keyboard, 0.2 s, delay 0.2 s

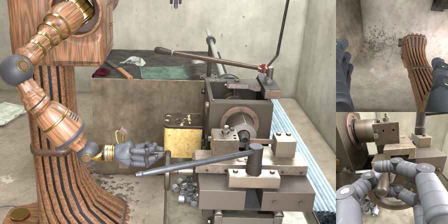R -18 671 1227, 100 0 0, 0 0 -100, 24, tips 0 -25 146, 23 -14 125, 0 16 147, -23 -13 125. L 46 319 2143, 0 100 0, -2 0 -100, 126, tips 0 76 145, 23 -74 147, 0 -74 147, -23 -74 147. Camera 924, 1 39 92, 100 -2 0

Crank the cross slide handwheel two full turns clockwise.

R> f16 s19 x19 thumb 0 9 -4 ring 0 -3 -3
